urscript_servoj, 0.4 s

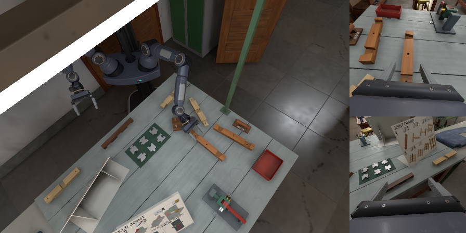R joints 67 15 62 126 37 -6 104, 505 -245 240, 79 21 -57, 26 -97 0, 110. L joints 34 64 35 68 59 -48 94, 711 450 71, 59 51 -63, 65 -76 0, 66. Torso joints 573. Base. Camera 1159 342 1251, -46 -3 -89, 11 99 -8
servoj([1.1707, 0.2585, 1.0908, 2.1932, 0.6457, -0.1040, 1.8238]) # right
rq_move(0) # right
servoj([0.5950, 1.1102, 0.6125, 1.1913, 1.0321, -0.8305, 1.6427]) # left
rq_move(102) # left
set_torso([0.573])
set_base([0.000, 0.000, 0.0000])

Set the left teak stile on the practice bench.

servoj([1.1721, 0.2584, 1.0922, 2.1935, 0.6453, -0.1041, 1.8242]) # right
servoj([0.5830, 1.2303, 0.5899, 1.0110, 1.0286, -0.7548, 1.5832]) # left
set_base([0.000, 0.000, -0.0005])
